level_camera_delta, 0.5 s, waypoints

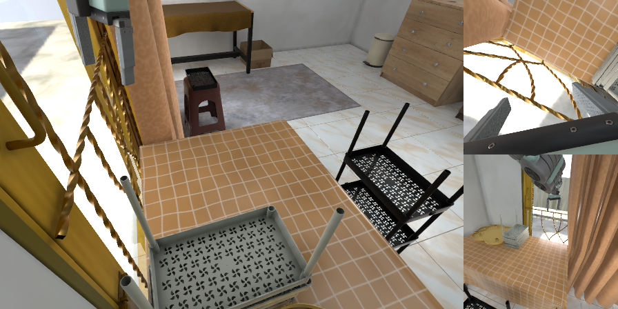R -255 206 488, -16 99 -4, 84 12 -53, 110. Base. Camera 614, 1 68 74, 100 -1 0

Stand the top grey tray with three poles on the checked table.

B498521500
